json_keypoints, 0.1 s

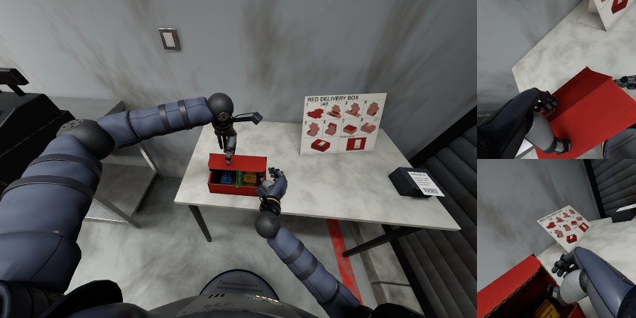R 509 -83 133, 84 36 -39, 46 -87 17, 24, tips 15 27 125, 21 66 126, 4 66 125, -13 67 122, -27 69 109. L 533 62 197, -37 2 -93, -93 5 37, 72, tips 15 -3 124, 21 -91 126, 4 -90 125, -13 -91 122, -28 -92 108. Base. Camera 128 5 645, 66 4 -75, 6 -100 0
{"right": {"points": [407.4, -126.8, 180.0, 498.8, -63.8, 129.4, 518.7, -102.2, 136.7], "thumb": [14.8, 27.4, 124.5], "index": [20.7, 66.1, 125.6], "middle": [4.0, 66.5, 125.4], "ring": [-12.6, 66.7, 121.7], "little": [-27.3, 68.7, 109.4]}, "left": {"points": [576.7, 59.8, 308.7, 490.0, 64.6, 213.9, 575.7, 60.0, 180.2], "thumb": [15.1, -3.3, 124.4], "index": [20.7, -90.5, 125.6], "middle": [3.9, -90.5, 125.2], "ring": [-12.6, -90.7, 121.6], "little": [-27.6, -92.3, 108.1]}, "base": [0.0, 0.0, 0.000]}

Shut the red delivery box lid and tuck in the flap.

{"right": {"points": [391.5, -143.6, 190.3, 476.7, -73.3, 136.8, 502.7, -116.3, 146.2], "thumb": [14.9, 22.7, 124.6], "index": [20.7, 71.6, 125.6], "middle": [4.0, 71.0, 125.4], "ring": [-12.6, 71.9, 121.7], "little": [-27.3, 73.4, 109.4]}, "left": {"points": [576.4, 59.6, 308.6, 489.5, 64.4, 213.8, 575.7, 59.8, 179.9], "thumb": [15.1, -2.6, 124.3], "index": [20.7, -90.7, 125.6], "middle": [3.9, -90.6, 125.2], "ring": [-12.6, -90.9, 121.6], "little": [-27.6, -92.3, 108.2]}}
